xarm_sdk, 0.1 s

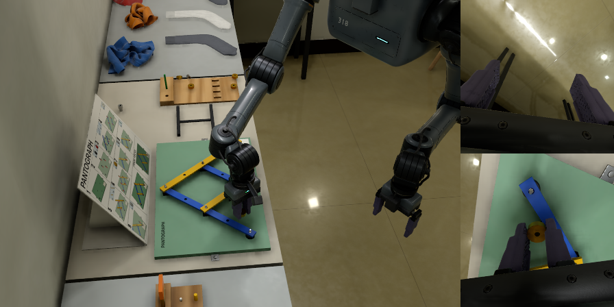R 514 -17 89, 0 0 -100, 100 -7 0, 24. L 242 310 128, 0 0 -100, 0 100 0, 94. Base. Camera 1179 713 1220, -48 -56 -67, -76 65 0
right.set_servo_cartesian([514.2, -16.9, 88.5, 179.7, -0.1, 85.7])
right.set_gripper_position(216)
left.set_servo_cartesian([242.2, 309.7, 128.5, 179.9, 0.0, -180.0])
left.set_gripper_position(850)
base.move(0.0, 0.0, 0.0)

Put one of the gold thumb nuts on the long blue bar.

right.set_servo_cartesian([514.3, -18.5, 88.7, 179.7, 0.0, 85.7])
right.set_gripper_position(2)
left.set_servo_cartesian([242.2, 308.2, 128.2, 180.0, 0.0, -180.0])
base.move(1.9, 35.7, -0.1)
